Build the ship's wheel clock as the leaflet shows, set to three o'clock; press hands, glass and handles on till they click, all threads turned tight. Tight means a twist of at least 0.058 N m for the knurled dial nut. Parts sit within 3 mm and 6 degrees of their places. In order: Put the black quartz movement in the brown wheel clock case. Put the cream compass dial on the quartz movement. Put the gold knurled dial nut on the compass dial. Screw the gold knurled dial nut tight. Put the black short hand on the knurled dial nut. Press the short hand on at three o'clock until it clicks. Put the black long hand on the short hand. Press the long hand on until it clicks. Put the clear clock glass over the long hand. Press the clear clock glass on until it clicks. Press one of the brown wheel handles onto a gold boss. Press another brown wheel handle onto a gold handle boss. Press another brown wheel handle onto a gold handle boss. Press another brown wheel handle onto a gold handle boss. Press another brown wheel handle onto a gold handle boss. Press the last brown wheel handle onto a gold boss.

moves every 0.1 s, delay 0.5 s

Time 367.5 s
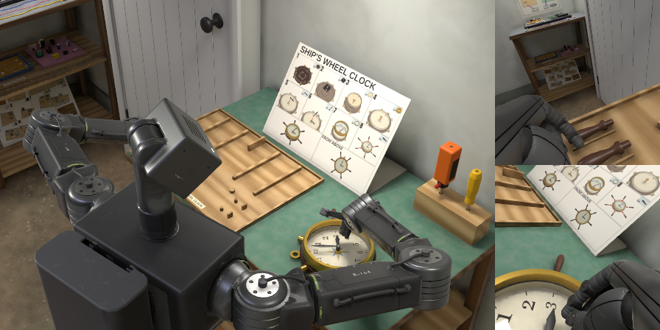C538 R555796553481598507534500594000t514542603i520545605m504535601r492537547l481535543e575731458 L426800648537588530564499423012t512478605i513443605m505464563r491466556l482467550e378729568

hold
L499505501
L497510502
L497513503
L497513502
L499512501
L499510500
L499507500
hold
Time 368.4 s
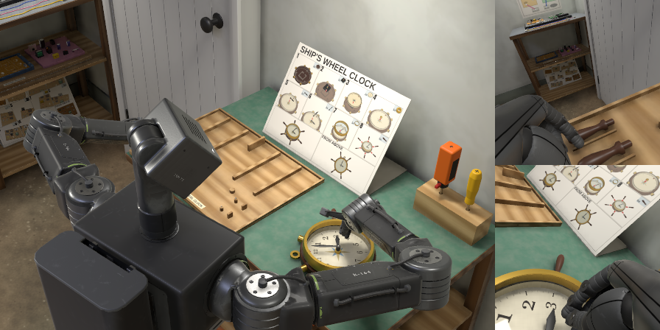C538 R555796553481598507534500594000t514542603i520545605m504535601r492537547l481535543e575731458 L426802649536588530564499423012t512478605i513443605m505464563r491466556l482467550e378729568

hold
L500500499t500499500i500502500
Rt501511495 Li500504500
hold
